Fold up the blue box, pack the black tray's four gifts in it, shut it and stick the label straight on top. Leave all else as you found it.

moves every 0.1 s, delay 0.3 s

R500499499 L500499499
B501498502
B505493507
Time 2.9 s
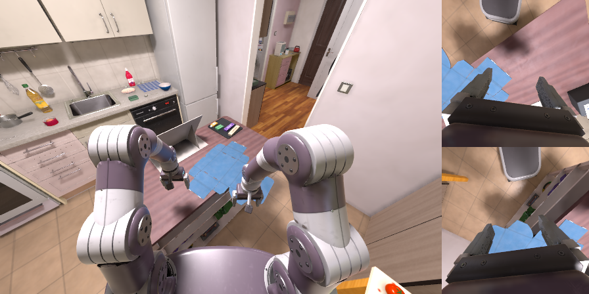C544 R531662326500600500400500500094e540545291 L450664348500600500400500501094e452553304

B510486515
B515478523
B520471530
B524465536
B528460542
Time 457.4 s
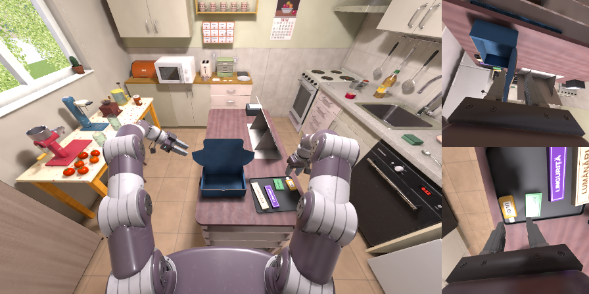C544 R602666369500600501400500491044e576570315 L459640388573568506492500600040e434576323

R500501499500500500500
hold
hold
R491498499500502500500
R482497499499504500500
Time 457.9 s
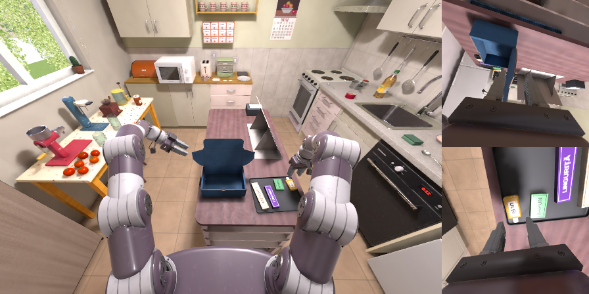C544 R604668369501600502401501489044e578571316 L459640388573568506492500600040e434576323

R473496499499506500500
R469495499499508501500
R471495499499507501500
R477497499500505501500
R487502499500503501500
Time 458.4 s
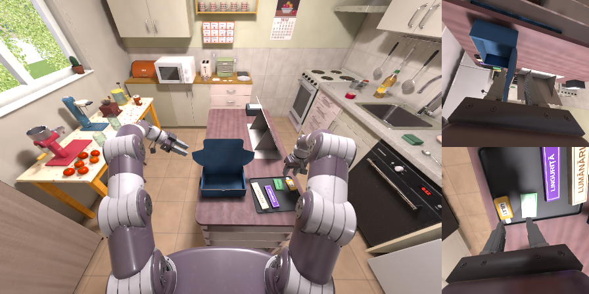C544 R596667369501600501400501496044e574569316 L459640388573568506492500600040e434576323

R496505499
R500504499
hold
hold
hold
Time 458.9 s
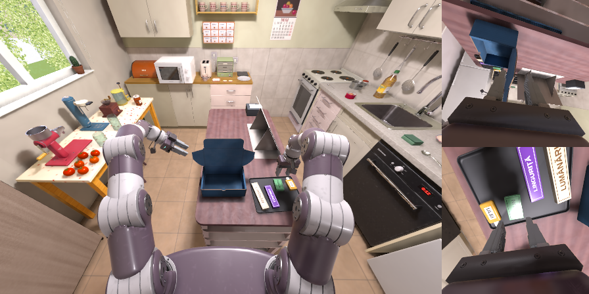C544 R588668369500600500400500503044e569568316 L459640388573568506492500600040e434576323

R508498499500498499500
R517498499501496499500
R526497499501494500500
R531495499501493500500
R529495499501493499500
R522498499501495499500
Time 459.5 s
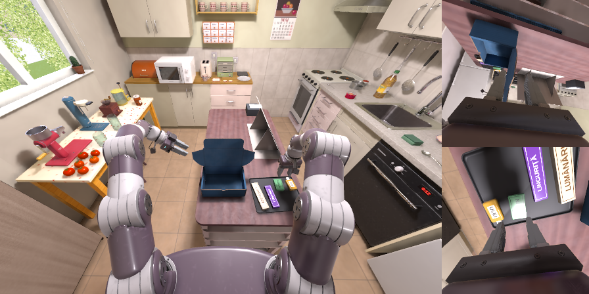C544 R592667369500600500400500500044e571568316 L459640388573568506492500600040e434576323

R512502499500497499500
R504505499
R500504499
hold
R499499499501500500500
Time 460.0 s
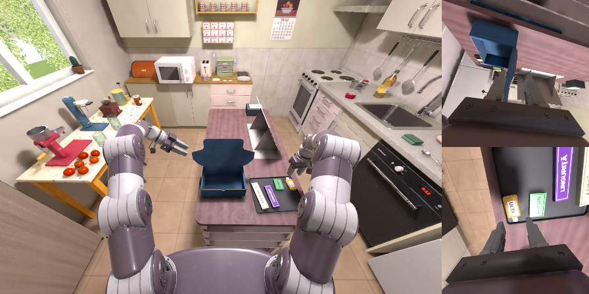C544 R604667369500600501401501490044e577571316 L459640388573568506492500600040e434576323

hold
hold
R492498499500502500500
R483497499499504500500
R473496499499506501500
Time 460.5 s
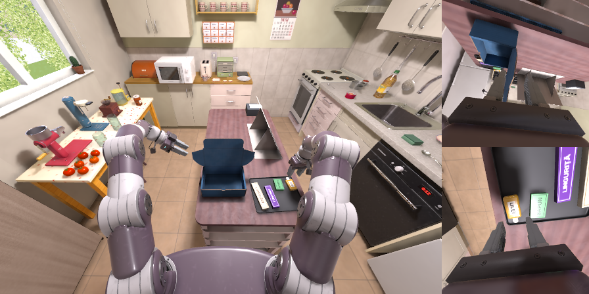C544 R604668369501600502401501489044e578571316 L459640388573568506492500600040e434576323

R468495499499507501500
R470495499499507501500
R477496499500505500500
R488501499500503500500
R496505499
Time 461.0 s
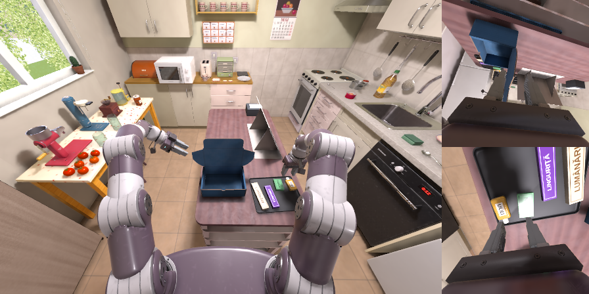C544 R594667369500600500400500497044e572569316 L459640388573568506492500600040e434576323

R500505499
hold
R500499499
hold
R501499499
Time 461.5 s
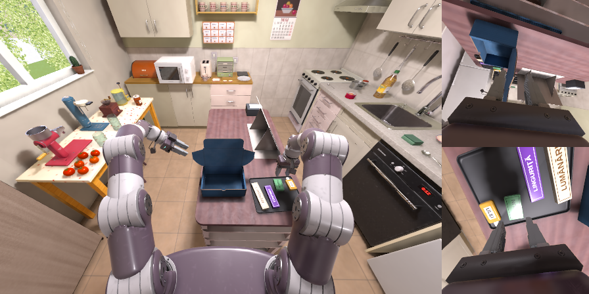C544 R588668369500600500400500503044e569568316 L459640388573568506492500600040e434576323

R508498499500498500500
R517497499500496500500
R526496498501494500500
R531496498501493500500
R530495499501493499500
R523497499501495499500
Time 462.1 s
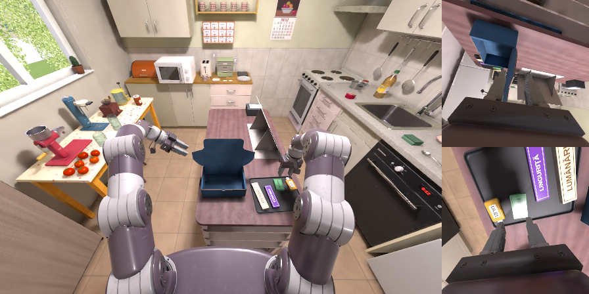C544 R593667369500600500400500498044e571569316 L459640388573568506492500600040e434576323

R512501499501497499500
R504505499
R500504499
hold
hold
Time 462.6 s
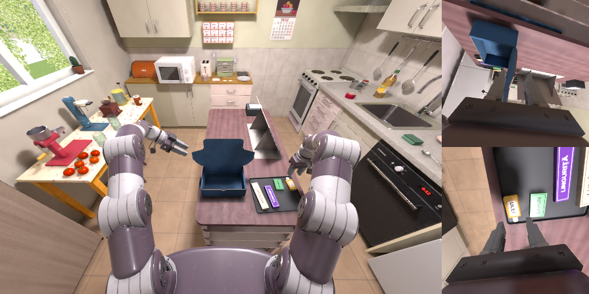C544 R604667369501600501401501489044e577571315 L459640388573568506492500600040e434576323

hold
R492498499500502500500
R482497499499504501500
R473496498499506501500
R469496498499508500500
R471495499499507500500
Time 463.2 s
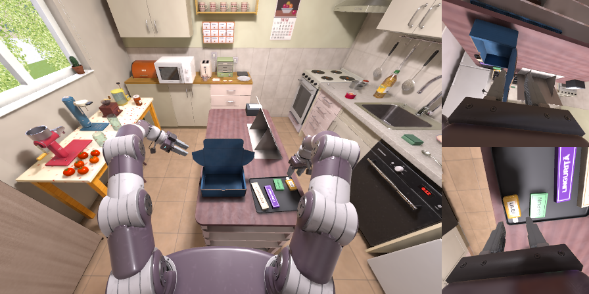C544 R603668369501600501400501490044e577571316 L459640388573568506492500600040e434576323

R477496499500506501500
R487502499
R496506499
R500505499
hold
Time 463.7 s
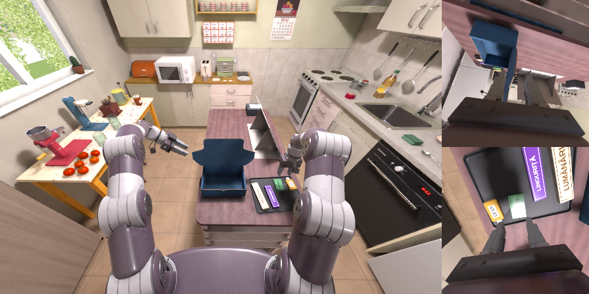C544 R589666369500600500400500502044e570567316 L459640388573568506492500600040e434576323

hold
hold
R508498499500498500500
R517497499500496500500
R526496499501494499500
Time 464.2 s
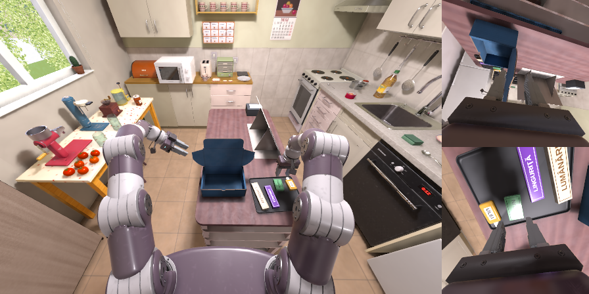C544 R588668369500600500400500503044e569568316 L459640388573568506492500600040e434576323

R531495499501492499500
R529495499501492499500
R523497498501494500500
R512501499
R503505499
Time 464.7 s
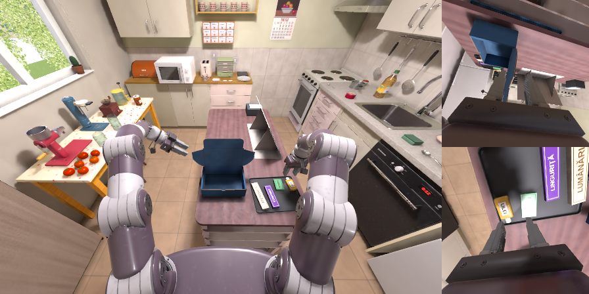C544 R600666369500600501400500493044e574569316 L459640388573568506492500600040e434576323

R500504499500500499500
hold
hold
hold
R492499499500502500500
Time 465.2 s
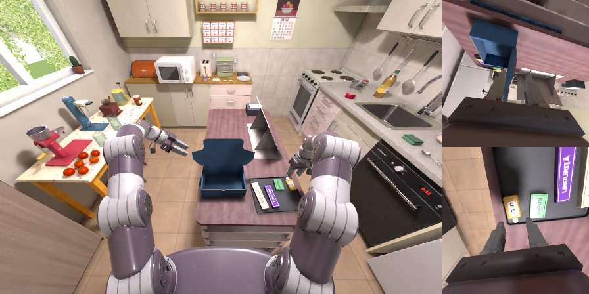C544 R604668369500600501401501489044e578571316 L459640388573568506492500600040e434576323

R483498499500504500500
R473496499499506500500
R469494499499507501500
R471495499499507501500
R477497499499506501500
R488502498
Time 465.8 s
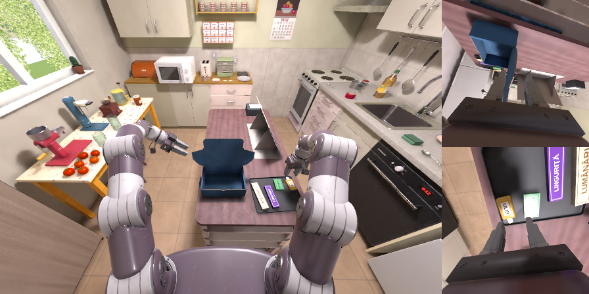C544 R598667369501600501400501494044e574569316 L459640388573568506492500600040e434576323

R496506499
R500505499
hold
hold
hold
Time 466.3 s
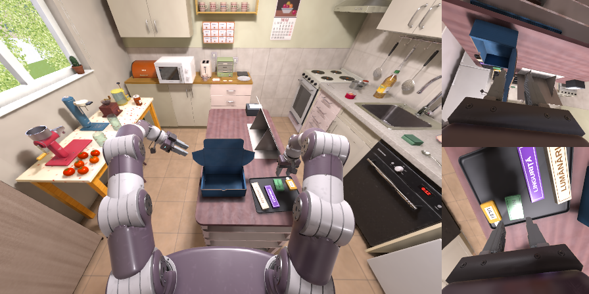C544 R588667369500600499400500502044e570568316 L459640388573568506492500600040e434576323

R508497499501498500500
R517496499501496499500
R526496498501494499500
R531496498501493500500
R529496499501493500500
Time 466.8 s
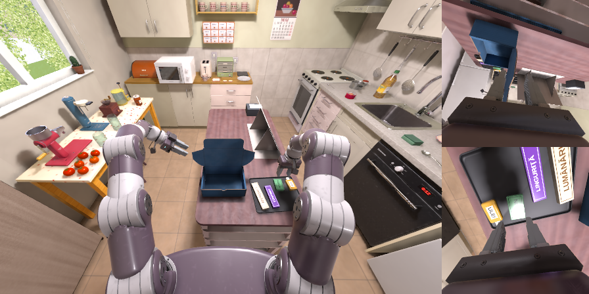C544 R591667369500600500400500500044e570568316 L459640388573568506492500600040e434576323

R522497499501495499500
R512501499500497499500
R503504499
R500504499
hold
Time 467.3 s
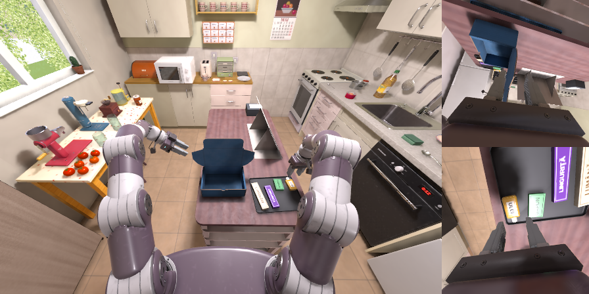C544 R604666368500600501401500490044e577570315 L459640388573568506492500600040e434576323

hold
hold
R492498499500502500500
R482497500500504500500
R473496500500506500500
R469495499499508501500
